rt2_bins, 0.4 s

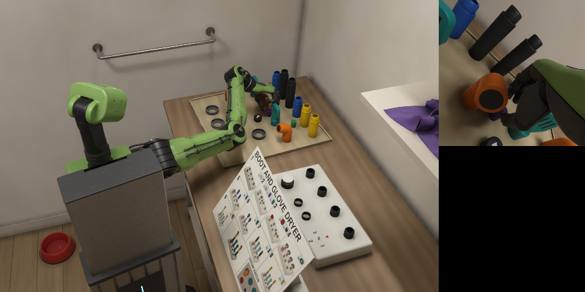R 371 -753 57, -25 -18 -95, -12 -97 21, 25, tips 15 27 124, 24 66 125, 6 67 125, -10 40 66. Base. Camera -894 88 1187, 67 -32 -67, -45 -90 -2

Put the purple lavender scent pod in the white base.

0 128 128 114 128 128 126 222 128 131 128 128 123 128 128 123 128 128 128 128 128 128 128
